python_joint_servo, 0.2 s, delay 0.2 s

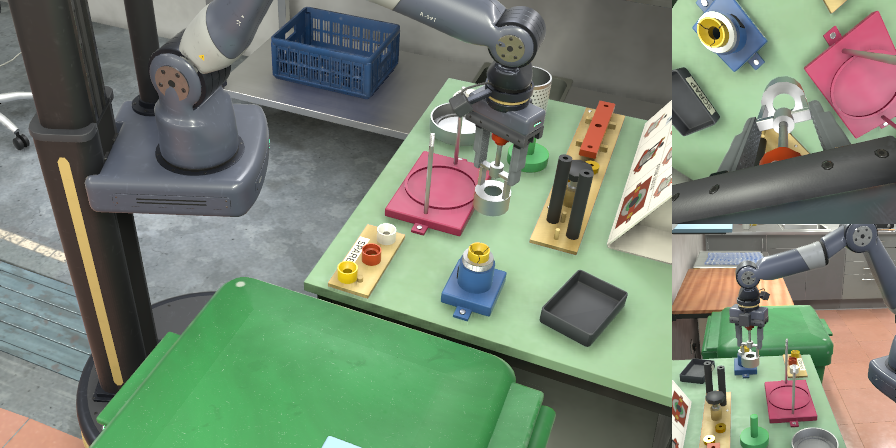R joints 20 44 60 -1 75 -66, 577 -201 1010, 0 0 -100, -72 69 0, 56. Torso joints 510. Base. Camera 387 -1291 1768, -4 78 -63, 100 6 0
arm.servo_j([0.351, 0.771, 1.051, -0.009, 1.317, -1.157])
arm.gripper.move(0.056)
torso.move(0.510)
base.move(0.000, 0.000, 0.000)

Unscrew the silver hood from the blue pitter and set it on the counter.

arm.servo_j([0.277, 0.798, 1.093, -0.001, 1.256, -1.364])
arm.gripper.move(0.045)
